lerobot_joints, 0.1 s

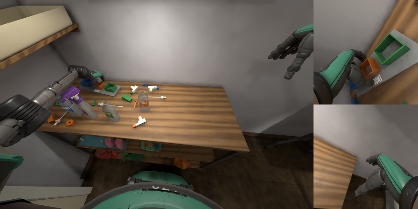R joints 72 79 -40 117 71 -89 42, 477 -351 355, 0 0 -100, 98 -18 0, 96, tips 15 -12 123, 21 106 124, 4 106 125, -13 107 122, -28 104 102. L joints 62 43 -51 43 57 -40 -21, 668 501 43, 6 33 -94, -98 19 0, 72, tips 15 -3 125, 24 -90 126, 7 -90 125, -10 -40 66, -22 -39 60. Torso joints 256. Base. Camera 128 9 543, 62 8 -78, 11 -99 -1
{"right_j1.pos": 72.3, "right_j2.pos": 78.6, "right_j3.pos": -40.0, "right_j4.pos": 116.5, "right_j5.pos": 71.4, "right_j6.pos": -88.9, "right_j7.pos": 41.8, "right_grip.pos": 100, "right_thumb_x.pos": 15.0, "right_thumb_y.pos": -12.0, "right_thumb_z.pos": 123.1, "right_index_x.pos": 21.1, "right_index_y.pos": 105.6, "right_index_z.pos": 124.2, "right_middle_x.pos": 4.0, "right_middle_y.pos": 106.3, "right_middle_z.pos": 125.3, "right_ring_x.pos": -12.5, "right_ring_y.pos": 106.7, "right_ring_z.pos": 121.6, "right_little_x.pos": -28.1, "right_little_y.pos": 104.4, "right_little_z.pos": 102.2, "left_j1.pos": 61.6, "left_j2.pos": 43.2, "left_j3.pos": -51.3, "left_j4.pos": 42.5, "left_j5.pos": 57.2, "left_j6.pos": -39.6, "left_j7.pos": -20.9, "left_grip.pos": 75, "left_thumb_x.pos": 15.2, "left_thumb_y.pos": -3.3, "left_thumb_z.pos": 124.6, "left_index_x.pos": 23.9, "left_index_y.pos": -90.0, "left_index_z.pos": 125.6, "left_middle_x.pos": 6.6, "left_middle_y.pos": -90.1, "left_middle_z.pos": 125.3, "left_ring_x.pos": -10.0, "left_ring_y.pos": -40.1, "left_ring_z.pos": 66.3, "left_little_x.pos": -21.6, "left_little_y.pos": -39.1, "left_little_z.pos": 59.7, "t1.pos": 256.1, "forward.pos": 0.0, "left.pos": 0.0, "turn_left.pos": 0.0}

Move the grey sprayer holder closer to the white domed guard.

{"right_j1.pos": 72.3, "right_j2.pos": 78.6, "right_j3.pos": -40.0, "right_j4.pos": 116.5, "right_j5.pos": 71.4, "right_j6.pos": -88.9, "right_j7.pos": 41.8, "right_grip.pos": 100, "right_thumb_x.pos": 14.9, "right_thumb_y.pos": -12.0, "right_thumb_z.pos": 123.1, "right_index_x.pos": 21.1, "right_index_y.pos": 105.6, "right_index_z.pos": 124.3, "right_middle_x.pos": 3.9, "right_middle_y.pos": 106.3, "right_middle_z.pos": 125.3, "right_ring_x.pos": -12.6, "right_ring_y.pos": 106.7, "right_ring_z.pos": 121.6, "right_little_x.pos": -28.2, "right_little_y.pos": 104.3, "right_little_z.pos": 102.2, "left_j1.pos": 61.4, "left_j2.pos": 43.0, "left_j3.pos": -51.3, "left_j4.pos": 42.1, "left_j5.pos": 57.2, "left_j6.pos": -39.1, "left_j7.pos": -21.1, "left_grip.pos": 75, "left_thumb_x.pos": 15.2, "left_thumb_y.pos": -3.1, "left_thumb_z.pos": 124.6, "left_index_x.pos": 23.8, "left_index_y.pos": -90.2, "left_index_z.pos": 125.6, "left_middle_x.pos": 6.6, "left_middle_y.pos": -89.6, "left_middle_z.pos": 125.3, "left_ring_x.pos": -10.0, "left_ring_y.pos": -40.5, "left_ring_z.pos": 66.2, "left_little_x.pos": -21.3, "left_little_y.pos": -39.0, "left_little_z.pos": 60.0, "t1.pos": 256.2, "forward.pos": 0.0, "left.pos": 0.0, "turn_left.pos": 0.0}
